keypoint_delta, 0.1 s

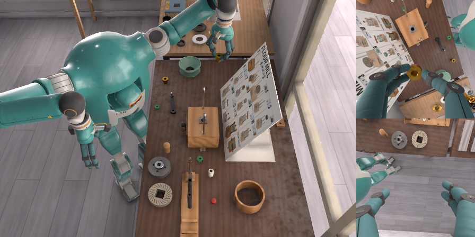R -311 874 564, 2 100 1, 9 1 -100, 107, tips 0 -63 145, 12 62 147, -12 62 146. L 139 848 999, -6 100 -1, -86 -4 51, 22, tips 0 19 144, 12 -19 146, -12 -20 146. Base. Camera 1221, -3 79 62, 100 3 0

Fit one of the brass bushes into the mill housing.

R500500500499500504500500495t500500500i500500500m500500500 L486504474515501493487499505t500480491i500515494m500516494 B500500500
